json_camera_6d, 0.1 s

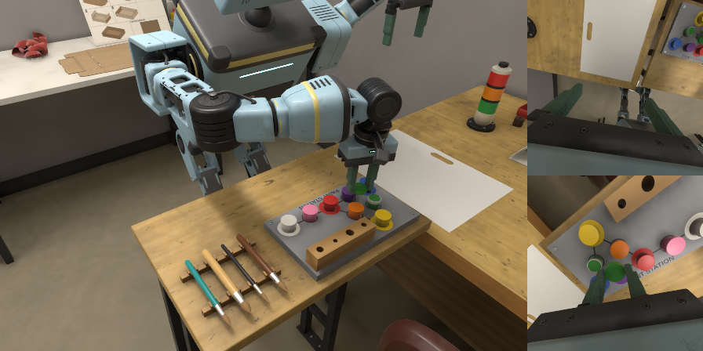R 216 22 861, -2 80 59, -97 13 -21, 34. L 354 -354 971, 0 80 59, -83 34 -45, 110. Base. Camera 610, 0 -80 -59
{"right": {"position": [0.216, 0.022, 0.861], "rotation": [0.244, 0.580, -0.777, -0.970, 0.133, -0.206], "gripper": 0.034}, "left": {"position": [0.354, -0.354, 0.971], "rotation": [0.562, 0.490, -0.666, -0.827, 0.336, -0.450], "gripper": 0.110}, "base": [0.000, 0.000, 0.000]}

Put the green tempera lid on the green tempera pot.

{"right": {"position": [0.250, 0.019, 0.863], "rotation": [0.245, 0.573, -0.782, -0.970, 0.138, -0.203], "gripper": 0.000}, "left": {"position": [0.354, -0.354, 0.971], "rotation": [0.562, 0.490, -0.666, -0.827, 0.335, -0.451], "gripper": 0.110}, "base": [0.000, 0.000, 0.000]}
